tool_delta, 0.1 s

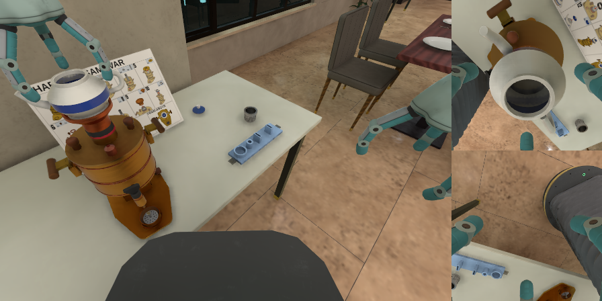R 302 262 218, 0 100 0, -82 0 -57, 108, tips 0 -62 147, 54 31 147, -54 31 147. L -292 182 354, 0 100 0, -60 0 80, 118, tips 0 67 147, 58 -34 147, -58 -33 147. Base. Camera 570, 0 74 67, 100 0 0

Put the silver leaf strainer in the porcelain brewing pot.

R500500500500500500501t500500500i501500500m500500500 L505488468500500500501t500501500i499500500m500500500 B500500500
